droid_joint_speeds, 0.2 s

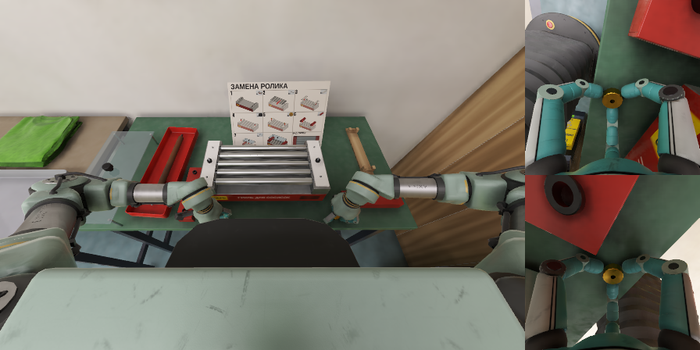R joints 66 59 -109 123 -147 78 53, 325 -283 0, 0 0 -100, -100 0 0, 31, tips 0 -23 133, 20 12 133, -21 12 133. L joints 53 45 -95 127 -161 100 101, 308 181 1, 1 0 -100, 71 71 1, 30, tips 0 22 133, 20 -12 133, -20 -12 133. Torso joints 438. Base. Head 0 57. Camera 95 -1 660, 54 0 -84, 0 -100 0

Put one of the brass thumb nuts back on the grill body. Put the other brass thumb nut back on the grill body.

[0.00, 0.00, 0.00, 0.00, 0.00, 0.00, 0.00, 0.83, 0.000, 0.007, 0.000, -0.013, -0.011, 0.000, 0.014, -0.008, 0.000, 0.00, -0.01, 0.00, 0.00, 0.00, 0.00, 0.00, 0.84, 0.000, -0.007, 0.000, -0.013, 0.011, 0.000, 0.020, 0.011, 0.000, 0.000, 0.000, 0.000, 0.00, 0.00, 0.00]
